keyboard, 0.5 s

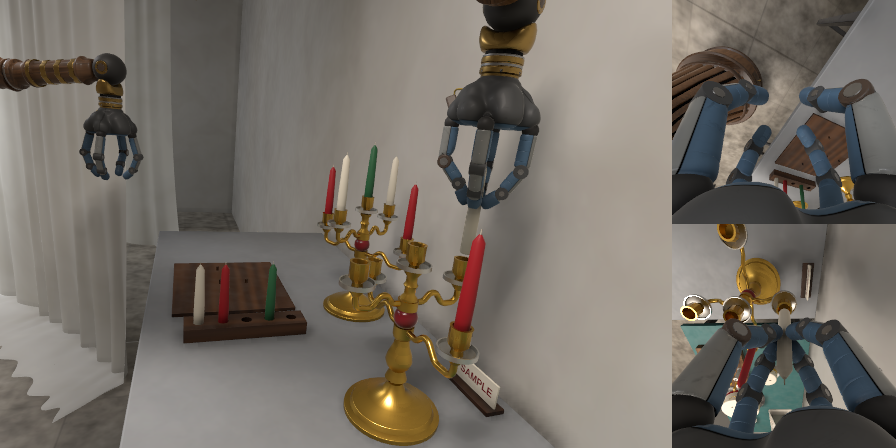R 235 88 646, 0 100 0, 90 0 -44, 13, tips 0 -16 178, 17 0 178, 0 16 178, -15 0 179. L -630 209 1193, 0 100 0, -5 0 100, 59, tips 0 40 179, 39 0 179, 0 -39 179, -39 0 179. Camera 468, 3 24 97, 99 -11 0

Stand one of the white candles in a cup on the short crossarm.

R> a1 f20 w2 x12 L> x1
